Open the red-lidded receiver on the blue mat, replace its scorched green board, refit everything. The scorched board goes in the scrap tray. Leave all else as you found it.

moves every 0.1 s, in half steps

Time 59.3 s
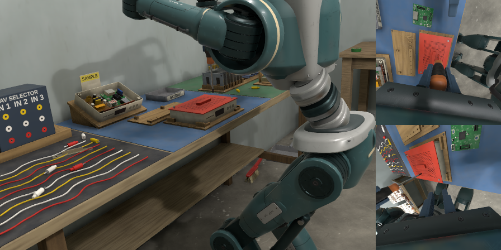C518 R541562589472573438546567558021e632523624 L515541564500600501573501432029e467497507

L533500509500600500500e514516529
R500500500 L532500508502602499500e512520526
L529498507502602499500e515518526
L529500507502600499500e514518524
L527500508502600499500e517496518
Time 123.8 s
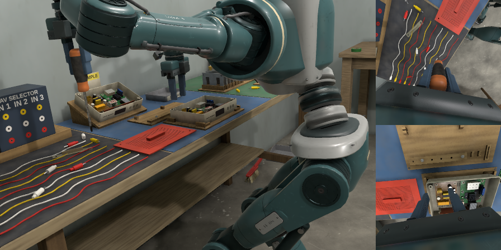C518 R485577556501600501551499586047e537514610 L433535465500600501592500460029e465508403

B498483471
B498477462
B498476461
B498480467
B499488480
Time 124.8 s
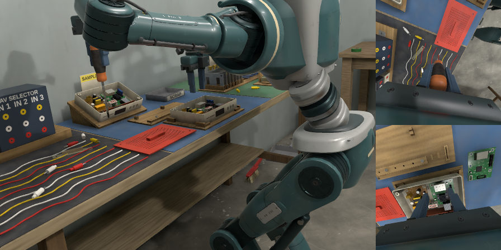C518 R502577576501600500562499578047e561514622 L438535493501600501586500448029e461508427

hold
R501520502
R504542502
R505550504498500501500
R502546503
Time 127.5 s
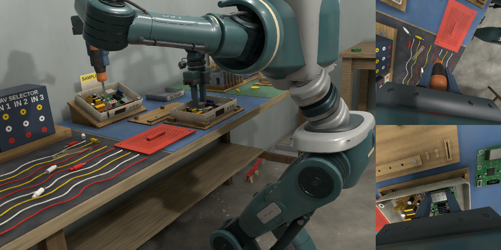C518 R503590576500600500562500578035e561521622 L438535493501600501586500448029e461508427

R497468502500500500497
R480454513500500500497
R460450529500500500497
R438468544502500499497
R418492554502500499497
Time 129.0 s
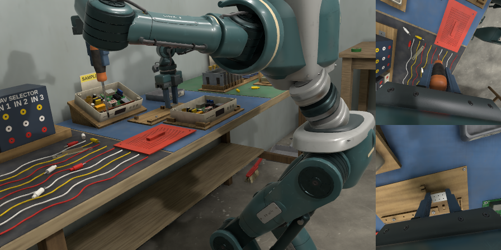C518 R476594595500600500562500578035e548526613 L438535493501600501586500448029e461508427

R500504500500500500500
hold
R500504500500500500512
hold
hold
hold
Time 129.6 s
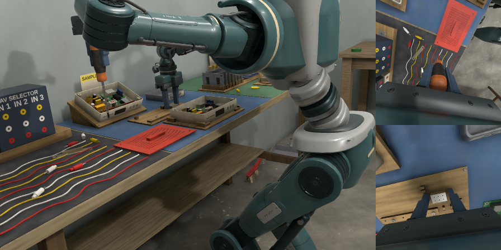C518 R476595595500600500562500578047e548527613 L438535493501600501586500448029e461508427

hold
hold
R500474500
R502448499500500500497e503466505
R518430491
R541430482499500498497
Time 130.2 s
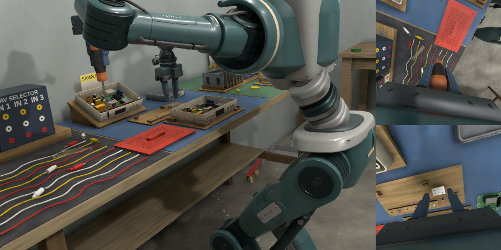C518 R478585594500600500562500578044e549521615 L438535493501600501586500448029e461508427

R566456473
R588486463499500498497
R598498459
R597500457500500500497
R593502460
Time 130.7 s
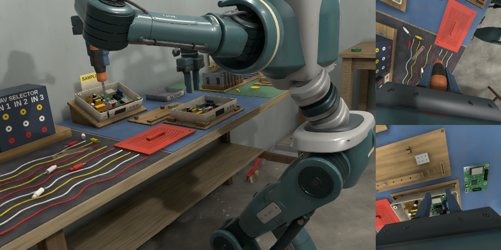C518 R500579584500600500562500578035e564516624 L438535493501600501586500448029e461508427

R587504464499500498497e544492519
R560514474
R532522486499500498497
R513518494
R503506498499500498497
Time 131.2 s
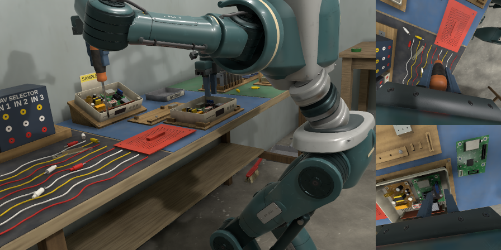C518 R514583579500600500562500578029e571516627 L438535493501600501586500448029e461508427

hold
R500500500500500500497
R500504500
R498516501500500500497
R498528501
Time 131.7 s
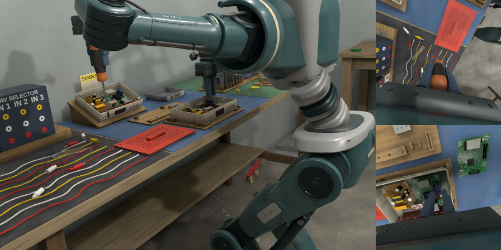C518 R514584578501600500562500578020e570517627 L438535493501600501586500448029e461508427

R500530500501500502500
R500526500
R500516500
hold
hold
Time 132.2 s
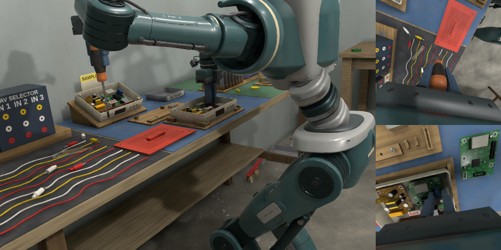C518 R514590578500600500562500578020e570520627 L438535493501600501586500448029e461508427

R500500500500500500497
R500500500500500500497
R500500500500500500497
R500500500500500500497
R500500500500500500497
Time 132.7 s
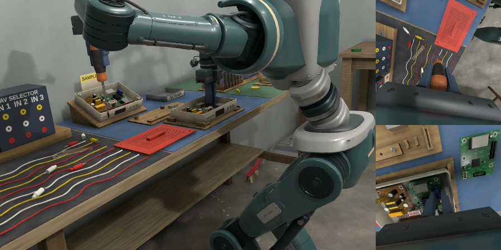C518 R514590578500600500562500578012e570520627 L438535493501600501586500448029e461508427

R500500500500500500497
R500498500500500500497
hold
R500500500500500500497
hold
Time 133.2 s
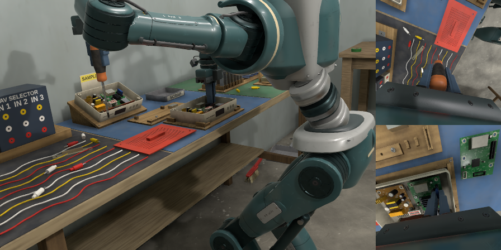C518 R514590578500600500562500578006e570520627 L438535493501600501586500448029e461508427

hold
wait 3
R500484500
R501468504
R505456526500502500500
R510456551
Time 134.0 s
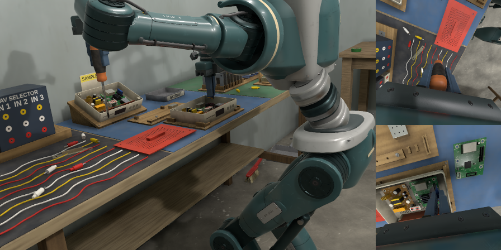C518 R515582582500600500563500578006e572517627 L438535493501600501586500448029e461508427

R518472577500504500500
R521492597500506500500
R522500605e572498514
R524504602501504497500
R519518583502504499500
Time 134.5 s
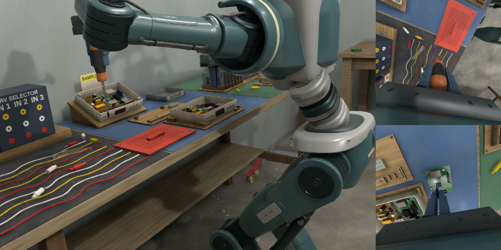C518 R521581608501600500566500575006e590516632 L438535493501600501586500448029e461508427

R515536562500504500500
R508544533
R502540511
R500524500
hold
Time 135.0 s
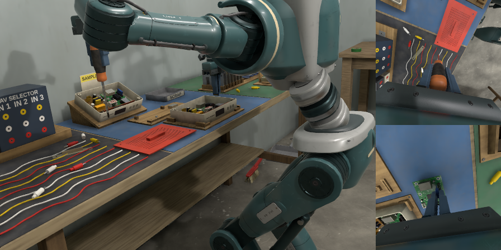C518 R522590615501600500567500574006e594520632 L438535493501600501586500448029e461508427

hold
hold
R506506501500498500500
R508512502501496502500
R508516502
R503516501
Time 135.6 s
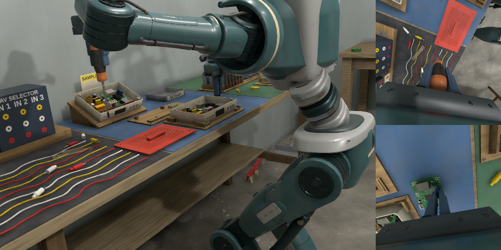C518 R523592615500600500566500575006e595521632 L438535493501600501586500448029e461508427

R500514500
R500514500
hold
hold
hold
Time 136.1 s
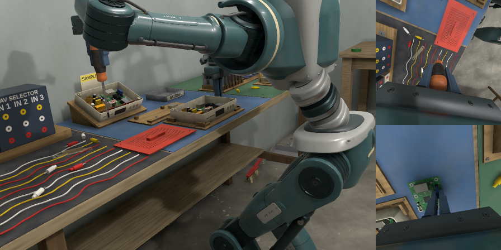C518 R523594615500600500566500575006e595522632 L438535493501600501586500448029e461508427

R500500500500500500514
hold
hold
hold
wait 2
R500478500
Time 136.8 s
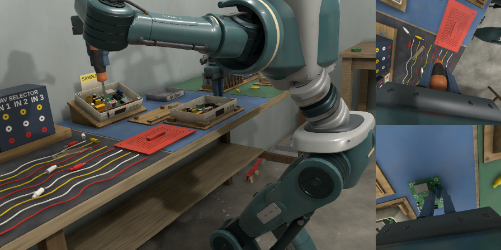C518 R523594615500600500566500575020e595522632 L438535493501600501586500448029e461508427

R498454497
R496438483
R491434465499500498504e483466497
R483458439499498498500
R478486416500498500505
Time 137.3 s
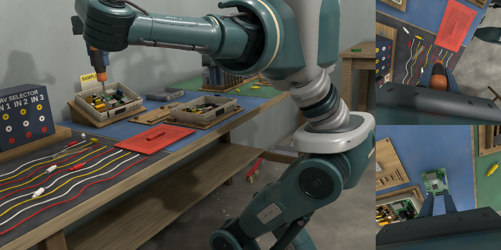C518 R522581609500600500566500575024e592516632 L438535493501600501586500448029e461508427

R477500407500496500500
R476500406499496498503
R476500406
R477500407500498500500
R478502413
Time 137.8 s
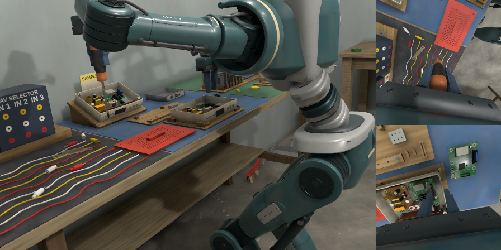C518 R515580581501600501563499577030e573515627 L438535493500600501586500448029e461508427

R481506424500498500500e437494474
R487514448
R493520476498498501503
R497516492
hold
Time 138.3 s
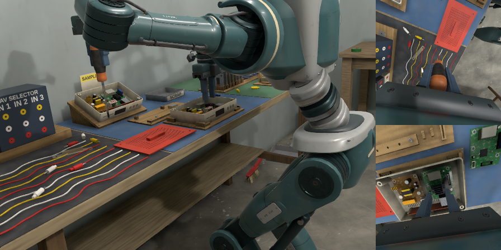C518 R512584569501600500562499578033e562516623 L438535493501600501586500448029e461508427

hold
hold
hold
hold
R503512501
R504524502
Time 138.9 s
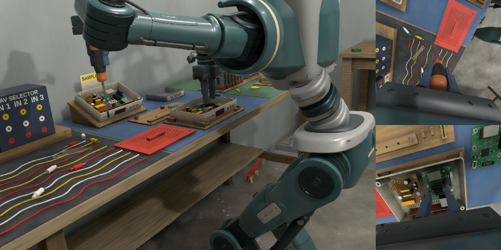C518 R512586569501600500562500578033e563517623 L438535493501600501586500448029e461508427

R503528501
R500522500
R500514500
hold
hold
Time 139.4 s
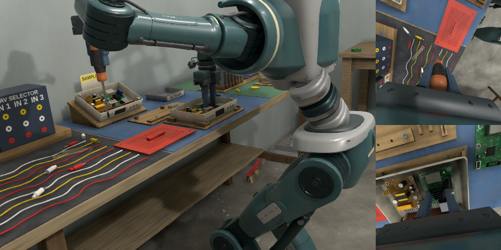C518 R512590569500600500562500578033e562520623 L438535493501600501586500448029e461508427

R500498500500500500497
R500500500500500500497
R500500500498500501497
hold
R500500500500500500497
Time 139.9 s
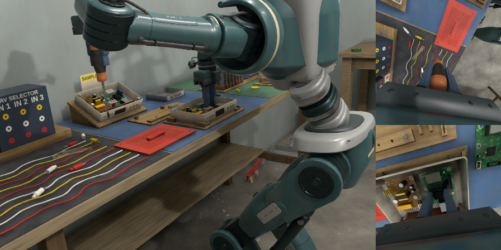C518 R512590569500600500562500578027e563520623 L438535493501600501586500448029e461508427

hold
R500500500500500500497
hold
R500500500500500500497
hold
R500500500500500500497
R500500500500500500497
R500500500500500500497
R500500500500500500497
R500500500500500500497
R500496500500500500497
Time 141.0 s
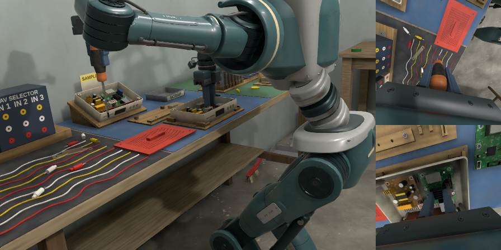C518 R512590569500600500562500578022e563520623 L438535493501600501586500448029e461508427

R500484500500500500497
R501468504500500500497
R506458527500500500497
R514456553500502500497
R520474580500504500497
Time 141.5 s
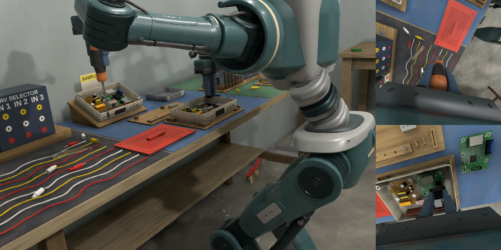C518 R514580577500600500563500578022e569516626 L438535493501600501586500448029e461508427

R524492597502504499497
R527500605502504499497
R527504602500504500497e576500517
R522520584500504500497
R515536562502502499497
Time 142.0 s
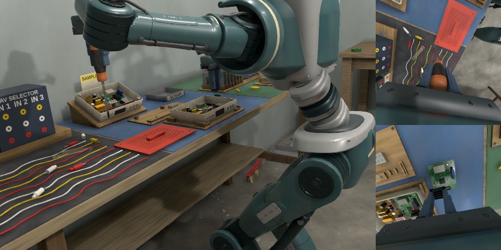C518 R521583603500600500566500575022e589516631 L438535493501600501586500448029e461508427

R508544533502502499497
R504540509500502500497
R500524500500500500497
R500508500502500499497
R500500500502500499497
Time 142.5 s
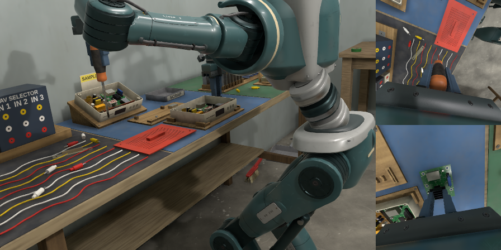C518 R521590606501600500566499575022e590520632 L438535493501600501586500448029e461508427

R499498498500500500497
R499500498499500503497
R499510498499498503497
R500518500499498503497
R498522501498498501497
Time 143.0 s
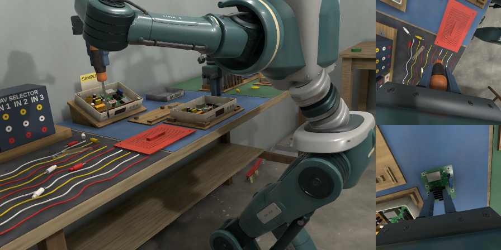C518 R521592606499600500566500575022e590521632 L438535493501600501586500448029e461508427

R498520501
R499512498500500500497
hold
hold
hold
R500502500500500500510
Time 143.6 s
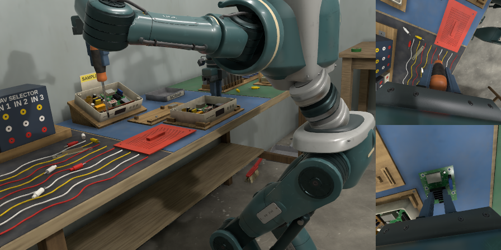C518 R521594606499600500565501576022e590522632 L438535493501600501586500448029e461508427

hold
hold
hold
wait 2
L518502509503530498500
L538504521507558496500
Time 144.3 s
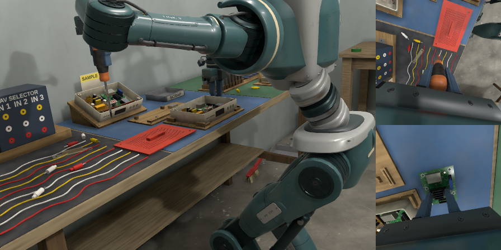C518 R521594606499600500565501576032e590522632 L441536494502600502576500436029e461508427

L555504533509568496500
L569506543511570495500
L574508547511570495500
L574508547511568498500e492490517
L574508547512568499500e492488520
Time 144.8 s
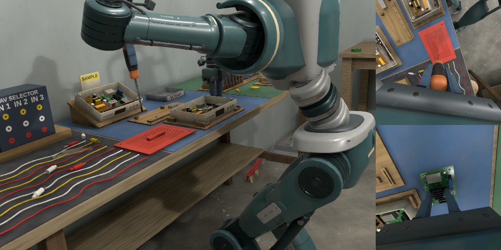C518 R521594606499600500565501576032e590522632 L460538506507599508521507402029e460508430

R502496499 L576508545513568498500e489492524
R500476500 L574510547514568500500
R498452497 L573508545516566502500
R499440477 L573508545516566502500
R501440451500498500503 L574510547516568502500
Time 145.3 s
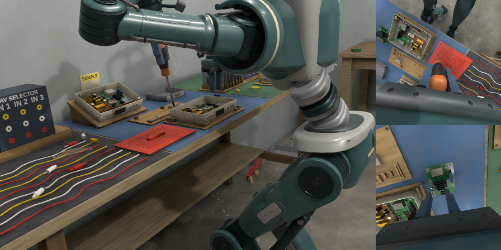C518 R521584602499600500565501576032e590519632 L481540519513598515457519412029e456506439

R501462425e467476493 L574510547517568503500e486492550
R500488406501498497500e447484489 L572510546518566505500e488490554
R501500396e435490486 L572510546519566507500
R499502397499496498500e434494484 L572512546519566507500
R501500403e433498479 L562516543520564508500
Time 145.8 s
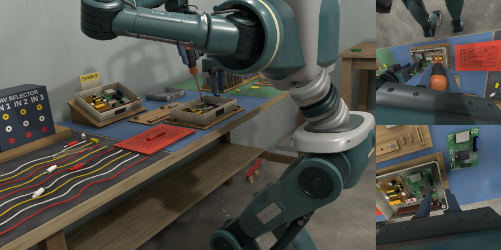C518 R521581576500600500563500578035e576515628 L501544532518596520412525459029e452505456

R502504412500498500500 L549522537522564507500
R501514440 L529526526523566509500
R501522468 L514526514521560510500
R501516490 L506516508512536507500
R499506498 L501504502504512502500
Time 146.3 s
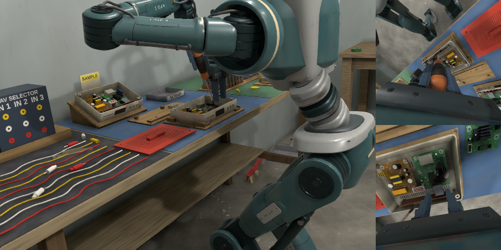C518 R521584565500600500563499578035e565516624 L507549537522594525403521508029e451511463

hold
hold
L503510501
L506518501e501500504
L507520503
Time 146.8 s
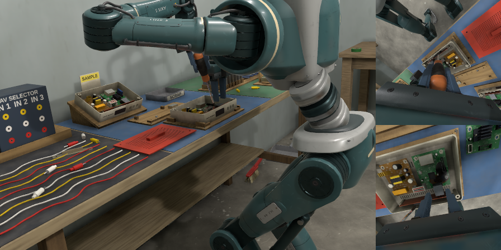C518 R521584565500600500563500578035e565516624 L507552537522594526403521508029e450511463

L505518504
L503516505
L502512503
L501512502
hold
hold
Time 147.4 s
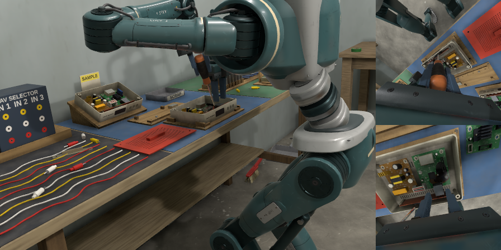C518 R521584565500600500563500578035e565516624 L508554538523594526403521508029e450512464

R501512502500498500500
R501526502
R501528502498498501500
R501524502
R501514502
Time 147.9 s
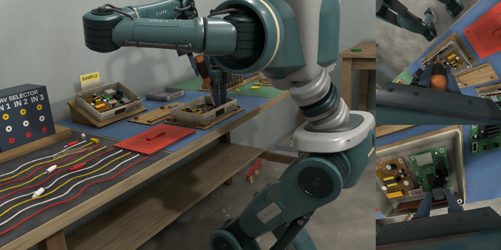C518 R521590565500600500561500579035e565520625 L508554538523594526403521508029e450512464

hold
hold
R500500500500500500465
hold
hold
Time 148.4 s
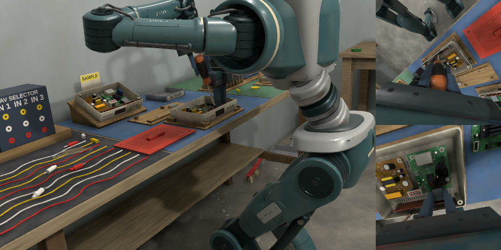C518 R521590565500600500562500579024e565520624 L508554538523594526403521508029e450512464

hold
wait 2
R498492501
R498486501
R498478501
R500482500
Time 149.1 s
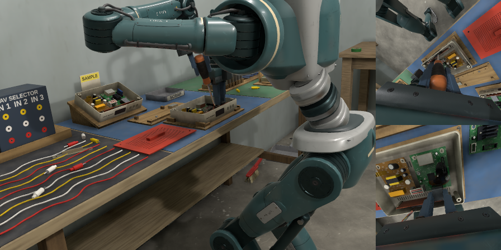C518 R521588565500600500561500579023e565519625 L508554538523594526403521508029e450512464

R501484502
R499486503
R498490501
hold
R500500500
hold
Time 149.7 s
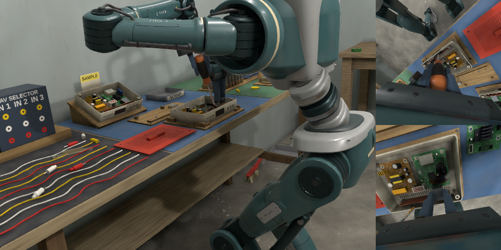C518 R521585565500600500562500579023e565517625 L508554538523594526403521508029e450512464

R502498503
R509484513
R519470526 L501508502
R540478550 L494492506490498499500
R559492574502502499500 L486474514480494499500
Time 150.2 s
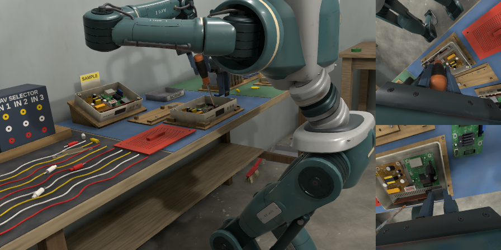C518 R528580573500600500562500579023e575515628 L507553539523595522403522506029e450512466

R569502582 L471464536474490498500
R565510577e613506514 L455468554472490497500
R544532552e577512507 L447482569469490497500
R522552526 L449492575467488498500
R509556511 L458502574468488499500
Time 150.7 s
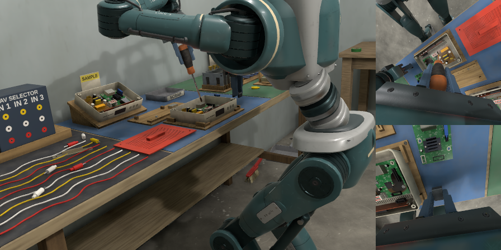C518 R540588588501600500562499578023e599518632 L495547555525597496404524489029e454507486

R502548503 L469510566471488500500
R500536500 L489520553474490501500e534496573
R500526500 L506524537479492502500
R500514500 L508514519489496502500
L503504505
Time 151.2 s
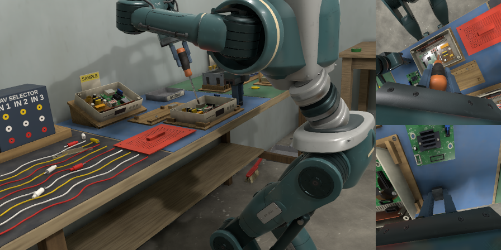C518 R540595588500600500562500578023e598523632 L493550566525595480405521478029e462506504

hold
hold
R500502500500500500513
hold
hold
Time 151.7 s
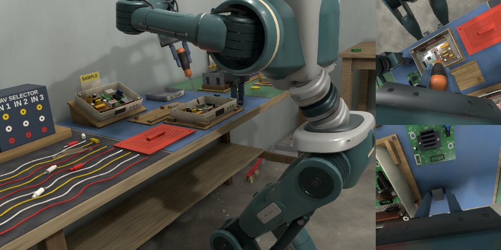C518 R540596588500600500562499578036e598523632 L493551566525595480405521478029e462506504

L500500500
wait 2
R500474500
R496446498
R484432484501500502500
R468434466503500505503e455462497
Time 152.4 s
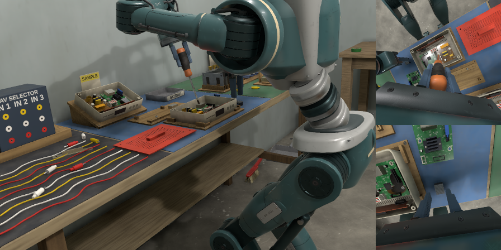C518 R539586587500600501562500578036e597519632 L493551566525595480405521478029e462506504

R447460446507500507500e411468489
R432488430509500511500e384484481
R426500425509500511500e376490469
R426500425508500512504
R427500426509500513500
